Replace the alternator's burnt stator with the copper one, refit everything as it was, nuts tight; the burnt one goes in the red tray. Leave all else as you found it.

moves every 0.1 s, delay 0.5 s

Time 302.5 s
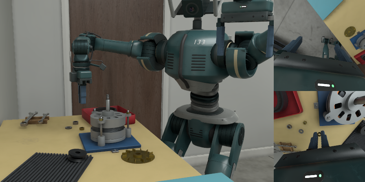C509 R450560543500600500559500419012e441501618 L568508441500600500422500562110e631473476

R506511498500470500500
R502508499500482500500
hold
hold
hold
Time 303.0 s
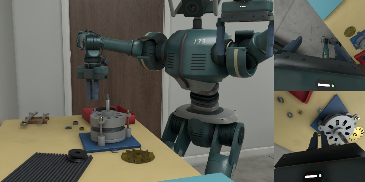C509 R460558540500600500599500483012e440500613 L568508441500600500422500562110e631473476

R500507500
R500514500
R500514500
R500509500
R500506500
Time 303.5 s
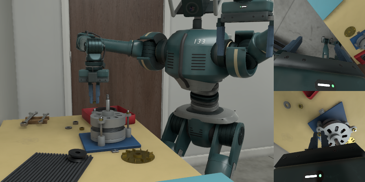C509 R460560540500600500600500499012e440501612 L568508441500600500422500562110e631473476

R500506500
R500506500
R500506500
hold
R500501500
